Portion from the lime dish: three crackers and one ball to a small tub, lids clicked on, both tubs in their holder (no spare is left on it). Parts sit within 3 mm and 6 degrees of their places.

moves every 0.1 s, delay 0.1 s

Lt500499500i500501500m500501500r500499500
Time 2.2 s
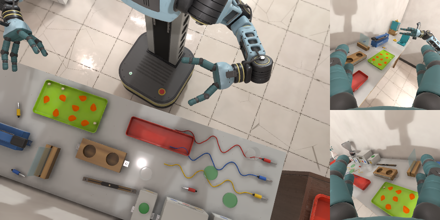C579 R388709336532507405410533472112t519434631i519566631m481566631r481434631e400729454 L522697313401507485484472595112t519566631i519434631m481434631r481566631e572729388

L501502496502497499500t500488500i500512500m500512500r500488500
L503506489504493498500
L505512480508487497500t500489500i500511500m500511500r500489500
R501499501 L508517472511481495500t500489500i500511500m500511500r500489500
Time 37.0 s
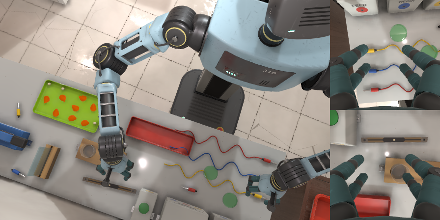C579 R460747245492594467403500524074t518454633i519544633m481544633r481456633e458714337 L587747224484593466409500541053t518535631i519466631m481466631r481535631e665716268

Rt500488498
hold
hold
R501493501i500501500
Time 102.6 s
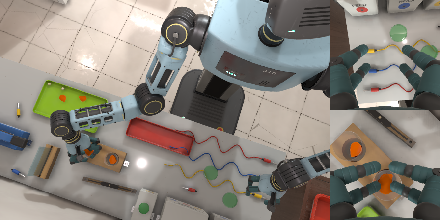C579 R431766258522586454410500457010t519487608i519513608m481515609r481486609e491726306 L587747224484593466409500541053t518535631i519466631m481466631r481535631e665716268

Rt500496501i500504501m500502500r500498500
Rt500495501i500506501m500503500r500496500
Ri500505501
hold
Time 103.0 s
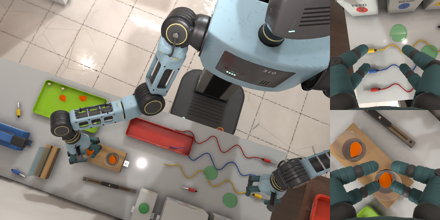C579 R431766258522586454410500457018t519483609i519517609m481517609r481483609e491726306 L587747224484593466409500541053t518535631i519466631m481466631r481535631e665716268

Rt500499500
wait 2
R500485501
R500472501
R501463501
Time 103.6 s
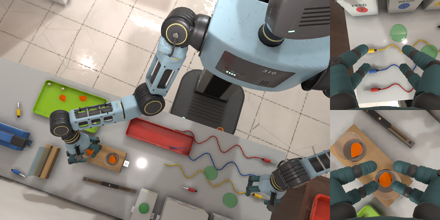C579 R431763258522586454410500457021t519482609i519518609m481518609r481482609e491726306 L587747224484593466409500541053t518535631i519466631m481466631r481535631e665716268

R501465501
R501475501
hold
hold
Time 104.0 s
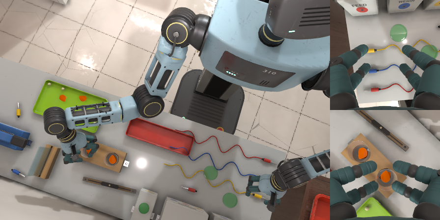C579 R431752258522586454410500457021t519482609i519518609m481518609r481482609e490723304 L587747224484593466409500541053t518535631i519466631m481466631r481535631e665716268

hold
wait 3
Rt500494507i500505507m500506507r500495507
Rt500481518i500520518m500520518r500480518
Rt500465522i500537522m500537522r500463522
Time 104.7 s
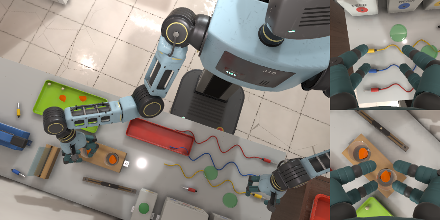C579 R431752258522586454410500457026t519479613i519521612m481521612r481480612e490723304 L587747224484593466409500541053t518535631i519466631m481466631r481535631e665716268

Rt500460515i500538516m500538516r500461516
Rt500472506i500532507m500532507r500468507
Rt500484499r500482500
Rt500494499
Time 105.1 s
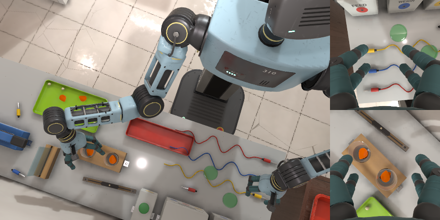C579 R431752258522586454410500457110t519437632i519563632m481563632r481437632e490723304 L587747224484593466409500541053t518535631i519466631m481466631r481535631e665716268

hold
R499499501t500505500i500495500m500494500r500505500
R494500503500502500500t500512500i500488500m500488500r500512500
R487500506500504500500t500512500r500512500
R482501508500505500500t500511499i500490499m500490499r500511499
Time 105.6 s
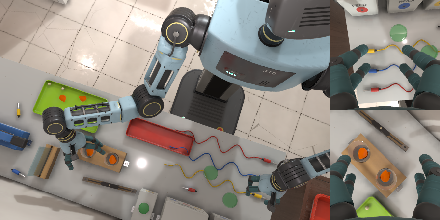C579 R430752258522586454410500457106t519439631i519561632m481561632r481439632e489723304 L587747224484593466409500541053t518535631i519466631m481466631r481535631e665716268

R480501510500505501500t500511499i500490499m500490499r500511499
R477501512500506501500t500512500i500490500m500489500r500511500
R474501515500507500500t500513500i500489500m500488500r500512500
R471501516500508500500t500513500i500488500m500488500r500513500
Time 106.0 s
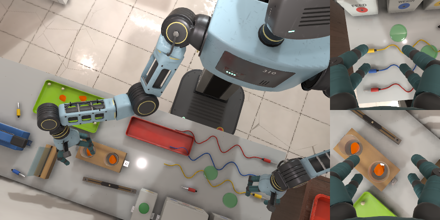C579 R423753261519586453407500463079t519454631i519549631m481548631r481453631e485722305 L587747224484593466409500541053t518535631i519466631m481466631r481535631e665716268

R471501518500508500500t500512500i500489500m500489500r500512500
R472501519500508501500t500512500i500489500m500489500r500512500
R472501521500509501500t500512500i500488500m500488500r500512500
R474501522500509501500t500512500i500488500m500488500r500512500
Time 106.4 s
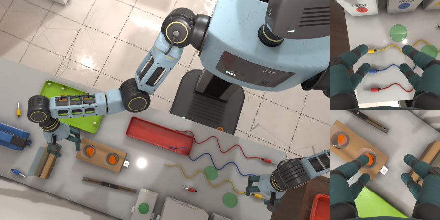C579 R411754268514586451404501473049t519470631i519535631m481534631r481468631e477719309 L587747224484593466409500541053t518535631i519466631m481466631r481535631e665716268

R475501523500508501500t500512500i500488500m500488500r500512500
R476501524500508500500t500507500i500487500m500487500r500512500
R477501526500508500500t500505500i500488500m500489500r500505500
R479501527500509501500t500503500i500494500m500494500r500505500
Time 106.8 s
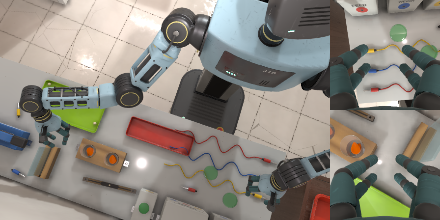C579 R403754275510586450402500482025t519482631i519523631m481522631r481479631e473718312 L587747224484593466409500541053t518535631i519466631m481466631r481535631e665716268

R481502528501509501500t500501500i500498499m500498499
R484502530501509501500t500504499i500495498m500495498r500507498
R486501531501508500500t500501500i500499500m500499500r500501500
R489502532500508500500t500503499i500494498m500495498r500504498
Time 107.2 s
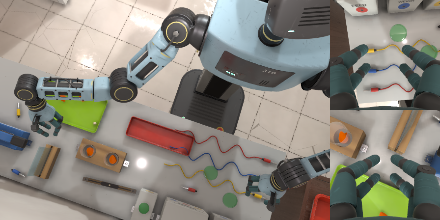C579 R395755284504586449400500492016t519485631i519516631m481516631r481484631e469717317 L587747224484593466409500541053t518535631i519466631m481466631r481535631e665716268

R490501533500508500500i500496499m500496499r500503499
R493502534500509500500t500499501i500500501m500500501r500500501
R495502535501509501500t500498501i500502501e500505507
R497503534501508501500
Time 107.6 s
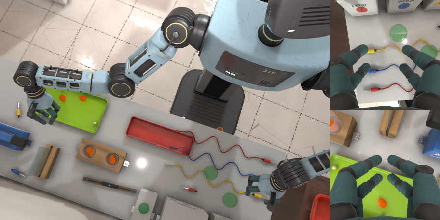C579 R391756297498586449400500504010t519487631i519513630m481513630r481487630e468719322 L587747224484593466409500541053t518535631i519466631m481466631r481535631e665716268

R499504534501508500500
R501506534500508500500
R502507534500509500500
R503509533501509500500
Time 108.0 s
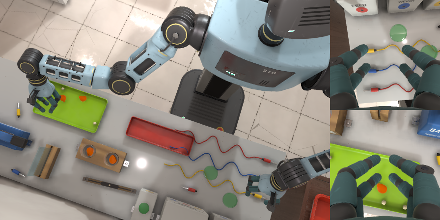C579 R390758308493586450401500513013t519485631i519514631m481514631r481486631e468721324 L587747224484593466409500541053t518535631i519466631m481466631r481535631e665716268

R504511532501508500500
R506513531501508500500
R506513531500508500500
R506512526500507500500
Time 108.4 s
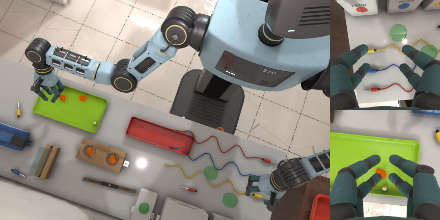C579 R391762319488586451403500523014t519485631i519515631m481514631r481486631e471725327 L587747224484593466409500541053t518535631i519466631m481466631r481535631e665716268

R506511522500505500500
R506510517501504500500
R505509515501504500500
R504505510
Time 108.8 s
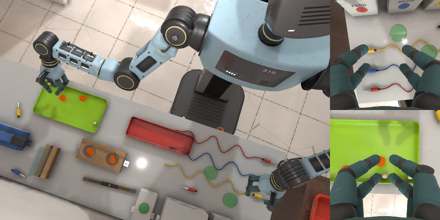C579 R393767328484586452405500531014t519485631i519515631m481514631r481486631e473728330 L587747224484593466409500541053t518535631i519466631m481466631r481535631e665716268

hold
hold
hold
hold
hold
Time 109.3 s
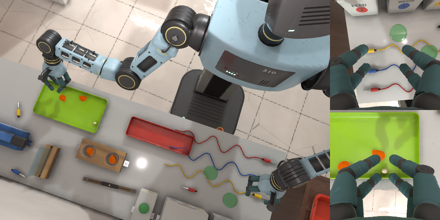C579 R393768330483587453405500532014t519485631i519515631m481514631r481486631e474728330 L587747224484593466409500541053t518535631i519466631m481466631r481535631e665716268

hold
R502499500
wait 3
R500509498
R499518496
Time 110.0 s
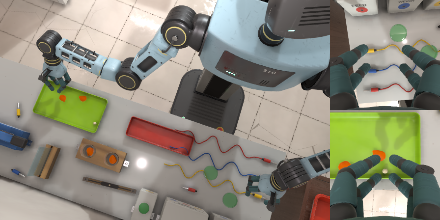C579 R394768330483587453405500532014t519485631i519515631m481514631r481486631e474728330 L587747224484593466409500541053t518535631i519466631m481466631r481535631e665716268

R499522496
R499518498t500505500i500496500m500495500r500505500
R500511500
R501506501i500496500
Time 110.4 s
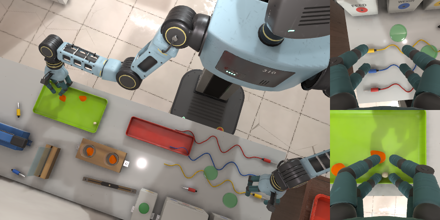C579 R393774328484587453405500532013t519486631i519514631m481514631r481486631e474729330 L587747224484593466409500541053t518535631i519466631m481466631r481535631e665716268

Rt500503499i500495499m500494498r500505498
Rt500501500i500498500m500499500r500501500
hold
Rm500499500
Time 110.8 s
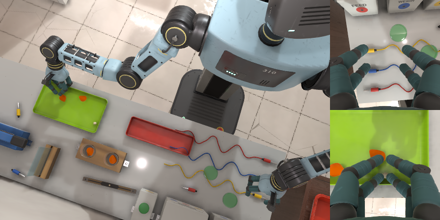C579 R393776329483587453405500532003t519491631i519509630m481510631r481490631e475729331 L587747224484593466409500541053t518535631i519466631m481466631r481535631e665716268

R500500498m500499499
R499500496r500501499
R499500494
R498500493
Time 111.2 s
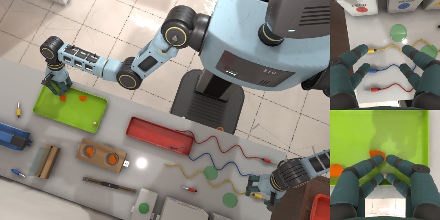C579 R393776328484587453405500532003t519491631i519509631m481510631r481490631e475729330 L587747224484593466409500541053t518535631i519466631m481466631r481535631e665716268

R498500493
R498499493m500498500
R498499493r500502500
R498498493t500495500i500505500m500503500r500496500
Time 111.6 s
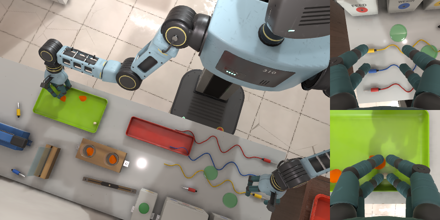C579 R392776325484587453405500532003t519491631i519509631m481510631r481490631e474729330 L587747224484593466409500541053t518535631i519466631m481466631r481535631e665716268

R499493496m500504499
R501486500m500505499r500495500
R502478505m500503500r500497500
R503475507r500499500
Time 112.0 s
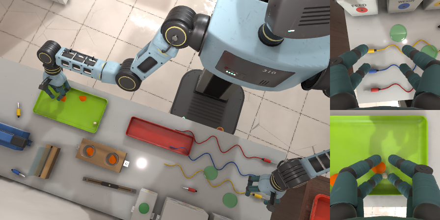C579 R391773324483587453405500532012t519486631i519514631m481514630r481486631e474728328 L587747224484593466409500541053t518535631i519466631m481466631r481535631e665716268

R503481506
R502490503
hold
hold
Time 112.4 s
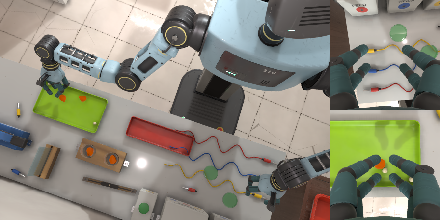C579 R392768325483587453405499533013t519486631i519514631m481515631r481485631e474728328 L587747224484593466409500541053t518535631i519466631m481466631r481535631e665716268

hold
R501485501
R501468501
R501450501
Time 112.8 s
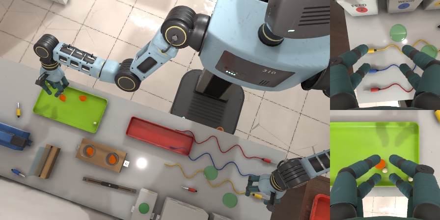C579 R392765325483587453405500532013t519486631i519514631m481515631r481485631e473727328 L587747224484593466409500541053t518535631i519466631m481466631r481535631e665716268

R501441500e486485492
R501444500
R501454501
R501472501
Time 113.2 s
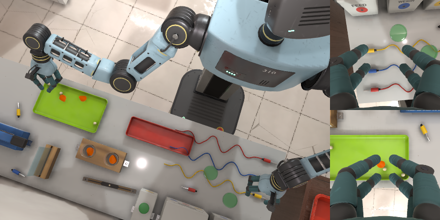C579 R392744325483587453405499533013t519486631i519514631m481515631r481485631e468722326 L587747224484593466409500541053t518535631i519466631m481466631r481535631e665716268

R501486501
hold
hold
hold
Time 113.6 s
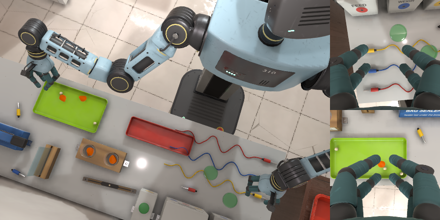C579 R392741325483587453405500532013t519486631i519514631m481515631r481485631e467721326 L587747224484593466409500541053t518535631i519466631m481466631r481535631e665716268

hold
R500500501499500501500
R499503501499500503500e503506506
R498506502498500506500e508513514
R498509504496499509500e512520523
R499510504494498511500e517525532
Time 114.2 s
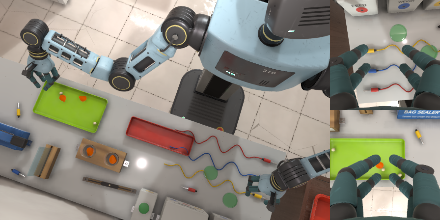C579 R391742325480585452405496532013t519486631i519514631m481515631r481485631e468723327 L587747224484593466409500541053t518535631i519466631m481466631r481535631e665716268

R502510505491497512500e521527541
R507507505489496512500e526526551
R513503506486495511500e530523559
R520499507484495509500e532517564
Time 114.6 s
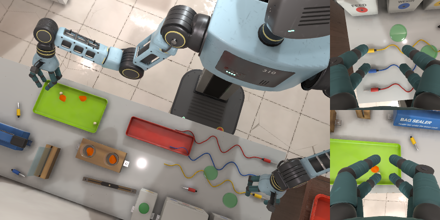C579 R391746327470576442406486530013t519486631i519514631m481515631r481485631e475732341 L587747224484593466409500541053t518535631i519466631m481466631r481535631e665716268

R526494509482495505500e533510567
R530489509480495501500e533502566
R532485510480496498500e530494563
R531482510481497496500e528489556
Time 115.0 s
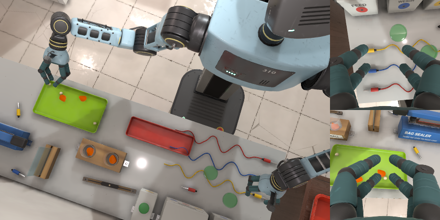C579 R400743329470561426405486527013t519486631i519514631m481515631r481485631e487736364 L587747224484593466409500541053t518535631i519466631m481466631r481535631e665716268

R527482510484498495500e524486547
R522484509487498494500e518486537
R516488507490499495500e512488525
R509493504e507493514
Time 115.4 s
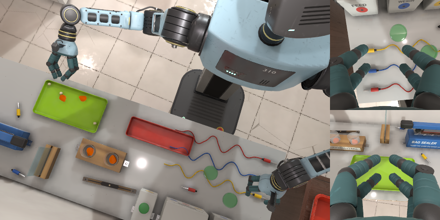C579 R409737332475548416404497527013t519486631i519514631m481515631r481485631e496732381 L587747224484593466409500541053t518535631i519466631m481466631r481535631e665716268

R504496502
hold
hold
hold
R495512500t500497500i500503500m500502500r500498500
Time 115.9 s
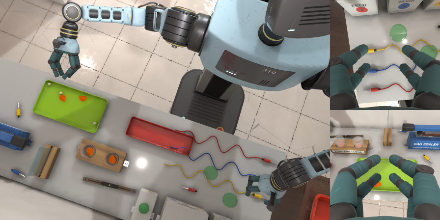C579 R411736332476546414404500527013t519486631i519514631m481515631r481485631e497730385 L587747224484593466409500541053t518535631i519466631m481466631r481535631e665716268

R487526499499500500500
R479541497
R473550497
R471555496r500499500
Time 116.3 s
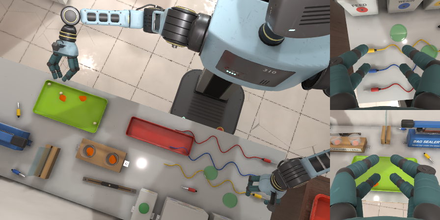C579 R407743332476545414404500526018t519483631i519517631m481516631r481484631e495731382 L587747224484593466409500541053t518535631i519466631m481466631r481535631e665716268

R471555497
R476548497
R481537498
R489522499
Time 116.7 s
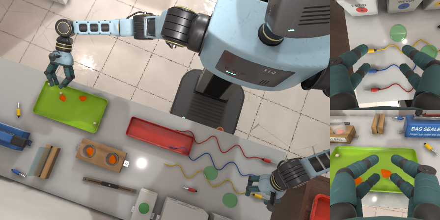C579 R396762330477544413403501526019t519483631i519517631m481517631r481483631e485731376 L587747224484593466409500541053t518535631i519466631m481466631r481535631e665716268

hold
hold
R501499501501500500500
hold
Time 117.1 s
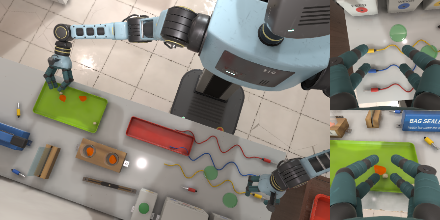C579 R393768330476545414404500526019t519483631i519517631m481517631r481483631e482730373 L587747224484593466409500541053t518535631i519466631m481466631r481535631e665716268

hold
R499506494
R497513487
R497516486
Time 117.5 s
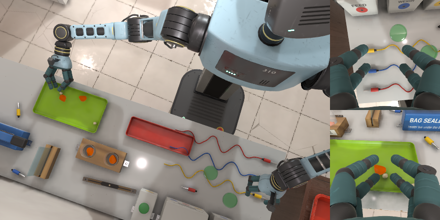C579 R393769329477545414404500526019t519483631i519517631m481517631r481483631e480730372 L587747224484593466409500541053t518535631i519466631m481466631r481535631e665716268

R498514490
R499512495
R500510499
R501507501
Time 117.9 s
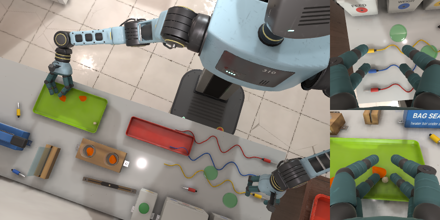C579 R392774325477545414403500526019t519483631i519517631m481517631r481483631e479730369 L587747224484593466409500541053t518535631i519466631m481466631r481535631e665716268

R501503501
hold
hold
hold
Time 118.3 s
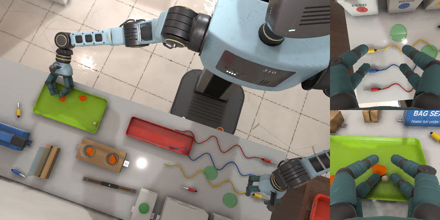C579 R392776325477545414404500526019t519483631i519517631m481517631r481483631e478730368 L587747224484593466409500541053t518535631i519466631m481466631r481535631e665716268

R501501501500501500500t500505500i500495500m500495500r500505500
hold
Rt500505500
R500501501501500500500t500506500i500495500m500495500r500506500
Rt500505500i500495500m500495500r500506500
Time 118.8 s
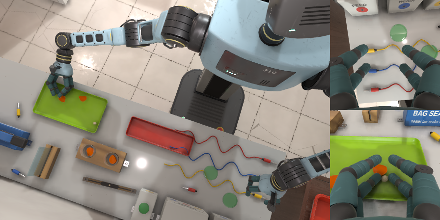C579 R392776325476545414404500527008t519488631i519512631m481513631r481485632e479730368 L587747224484593466409500541053t518535631i519466631m481466631r481535631e665716268

Rt500505500i500495500m500495500
Rt500505500i500495500m500500499r500501499
Rt500504500i500495500m500500499
Rt500502499i500498499m500495498r500507498
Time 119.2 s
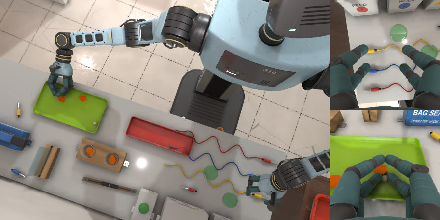C579 R392776325476546414404500527000t519494631i519508631m481512632r481486632e478730369 L587747224484593466409500541053t518535631i519466631m481466631r481535631e665716268

Rt500502498i500496498m500492498r500509497
Rt500503498i500495497m500491498r500510497
hold
R501499501i500496498
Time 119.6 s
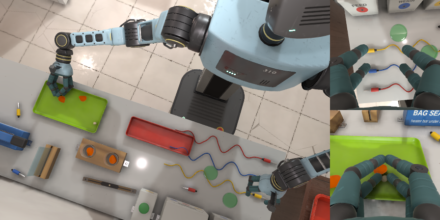C579 R392776325476546414404500527000t519494631i519507631m481510632r481487632e478730368 L587747224484593466409500541053t518535631i519466631m481466631r481535631e665716268

R501496501
R501491501
R501486500
R501481500
